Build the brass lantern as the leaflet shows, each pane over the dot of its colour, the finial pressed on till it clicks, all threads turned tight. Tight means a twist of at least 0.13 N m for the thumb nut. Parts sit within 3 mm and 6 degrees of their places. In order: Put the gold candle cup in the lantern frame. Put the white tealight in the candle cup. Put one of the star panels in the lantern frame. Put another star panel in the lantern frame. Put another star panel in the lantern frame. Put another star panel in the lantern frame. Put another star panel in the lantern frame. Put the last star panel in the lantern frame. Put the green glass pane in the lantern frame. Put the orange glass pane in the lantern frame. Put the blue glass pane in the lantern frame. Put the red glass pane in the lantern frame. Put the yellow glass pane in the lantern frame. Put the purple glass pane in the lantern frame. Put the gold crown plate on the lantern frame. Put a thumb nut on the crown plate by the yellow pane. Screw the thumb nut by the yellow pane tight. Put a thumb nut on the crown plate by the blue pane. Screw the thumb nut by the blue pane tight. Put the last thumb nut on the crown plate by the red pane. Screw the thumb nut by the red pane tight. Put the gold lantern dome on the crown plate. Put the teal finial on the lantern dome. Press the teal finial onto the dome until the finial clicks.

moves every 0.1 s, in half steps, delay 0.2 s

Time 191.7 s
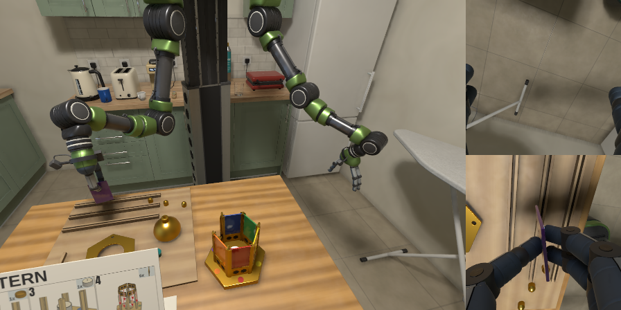C533 R398616383493599512452486586000t500492644i512507646m488507646e425597462 L630660451500600500455500589126t500575645i512426647m488426647e581577494

R651456446498460496500
R651460446498460498500
R651460446498462498500
R651462446498464498500
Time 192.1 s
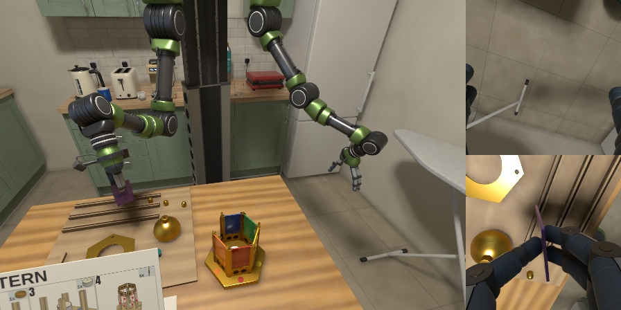C533 R422609374492599509434488574000t500492644i512507646m488507646e431595454 L630660451500600500455500589126t500575645i512426647m488426647e581577494

R651462446498464496500
R651464446498466496500
R651464446498466496500
R651468446498468496500
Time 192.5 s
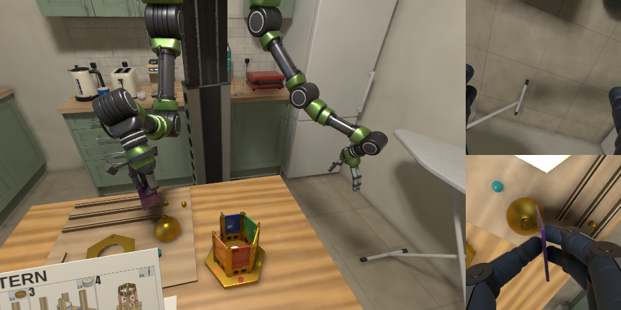C533 R446604365491599507420489559000t500492644i512507646m488507646e438590445 L630660451500600500455500589126t500575645i512426647m488426647e581577494

R653470446498470498500
R653474446500472498500
R647482448498474498500
R621502459498480496500
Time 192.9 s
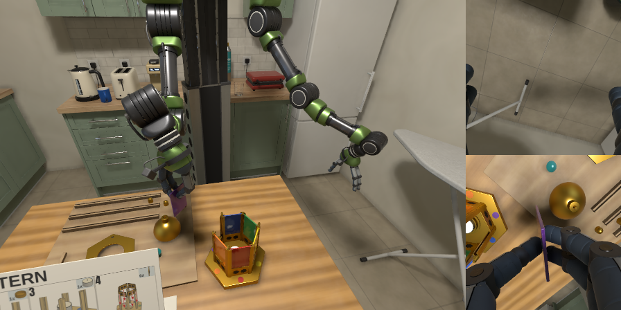C533 R470599356491599505411490544000t500492644i512507646m488507646e448583435 L630660451500600500455500589126t500575645i512426647m488426647e581577494

R585520472498486496500
R546524485
R520516495500496498500
hold
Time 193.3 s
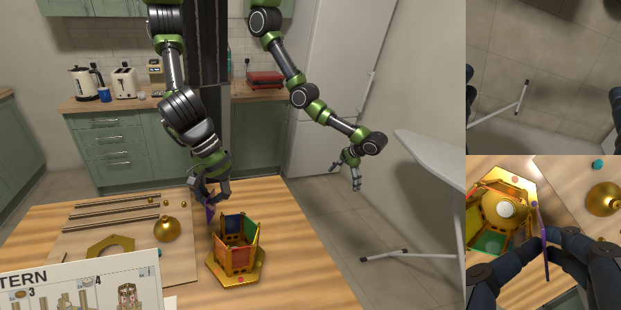C533 R488599350491600504407491534000t500492644i512507646m488507646e454578430 L630661451500600500455500589126t500575645i512426647m488426647e581577494

hold
hold
hold
R498502502498498504500
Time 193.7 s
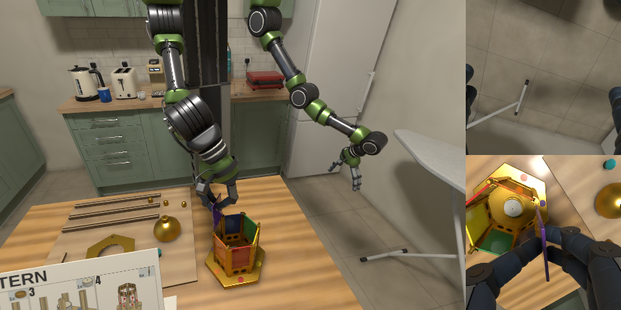C533 R491601349492600504406491533000t500492644i512507646m488507646e455577429 L630661451500600500455500589126t500575645i512426647m488426647e581577494

R498504504498498506500
R498508504498498506500
R500510504
R500512502
R500514502
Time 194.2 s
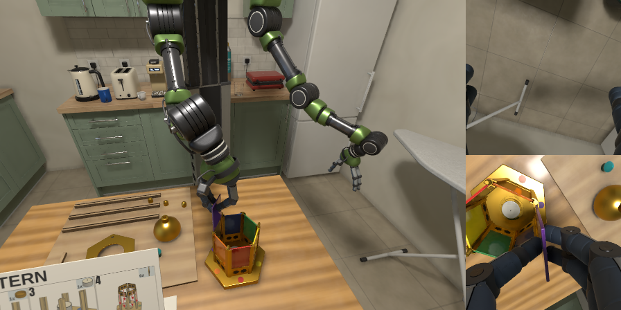C533 R491602349489599503406489532000t500492644i512507646m488507646e456577430 L630660451500600500455500589126t500575645i512426647m488426647e581577494

hold
hold
hold
hold
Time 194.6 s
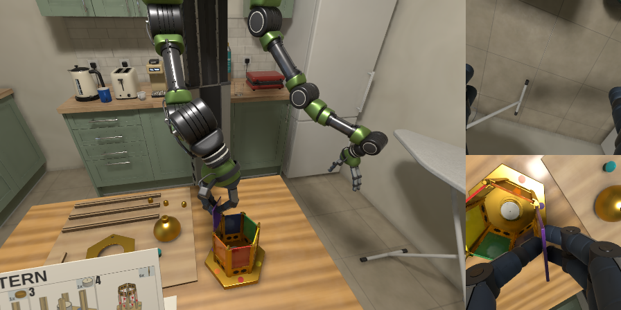C533 R491604349489599503406489532000t500492644i512507646m488507646e456578431 L630661451500600500455500589126t500575645i512426647m488426647e581577494

R498522502
R498548502
R498576504
R498588504
R498588504
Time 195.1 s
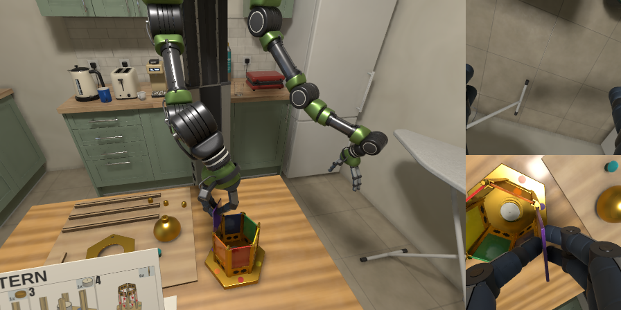C533 R491607349489599503406489532000t500492644i512507646m488507646e456579431 L630661451500600500455500589126t500575645i512426647m488426647e581577494

R498576504i500488494m500489495
R498552502
R498526502
hold
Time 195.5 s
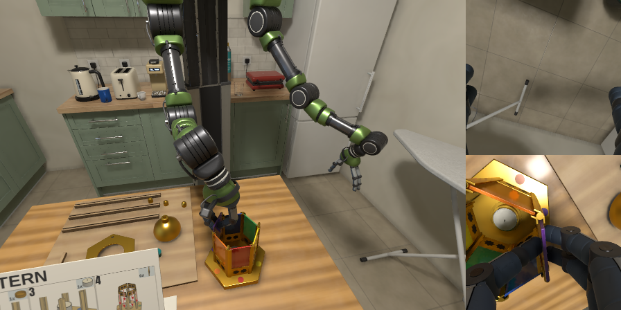C533 R491621349489599503406489532000t500492644i512507646m488507646e455581434 L630661451500600500455500589126t500575645i512426647m488426647e581577494

hold
hold
Rt500510495i500491496m500491496
Rt500503499i500497499m500497499
Rt500499500i500501500m500501500
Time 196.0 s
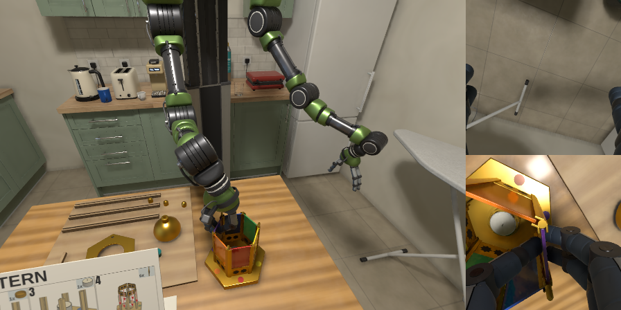C533 R491624349489599503406489532000t500492644i512507646m488507646e455582435 L630661451500600500455500589126t500575645i512426647m488426647e581577494

Rt500498500i500502500m500502500
Rt500497500i500503500m500503500
Rt500496500i500504500m500504500
Rt500494500i500506500m500506500
Rt500496501
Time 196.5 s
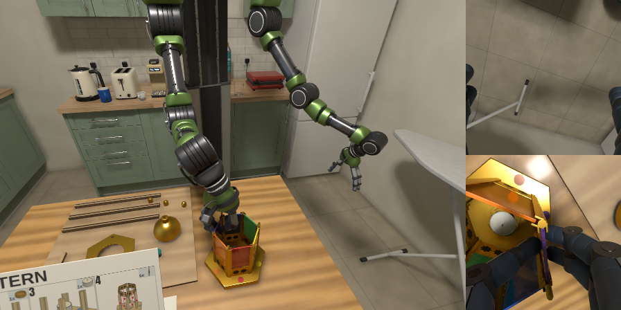C533 R491624349489599503406489532004t500489645i512509646m488509646e455582435 L630661451500600500455500589126t500575645i512426647m488426647e581577494

Rm500504500
Rt500499501i500502500
hold
hold
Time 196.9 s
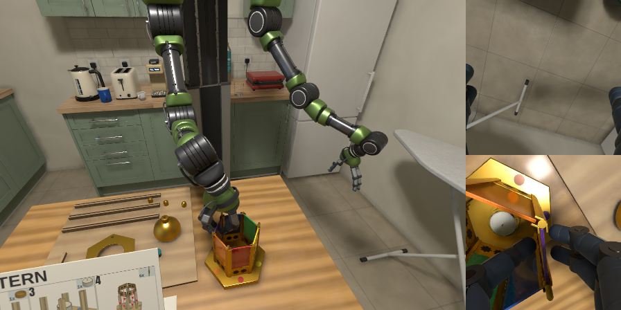C533 R491624349489599503406489532014t500484645i512515646m488515646e455582435 L630660451500600500455500589126t500575645i512426647m488426647e581577494

R498466502
R494436500500500502500
R476426493496496510500
R454442485493490520500
R429466480489484530500
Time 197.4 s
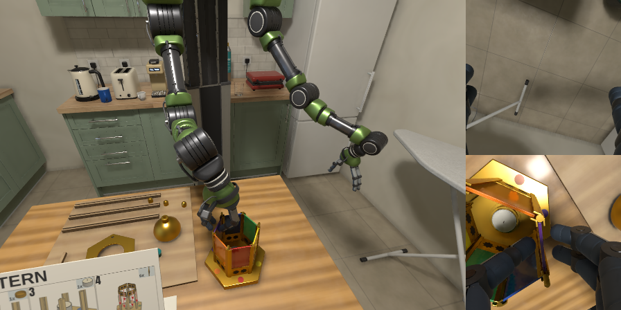C533 R490617349488599502406488532015t500484646i512515646m488516647e455581434 L630661451500600500455500589126t500575645i512426647m488426647e581577494

R411482476489478538500
R393490475489474544500
R377490473489468552500
R359488476494462558500
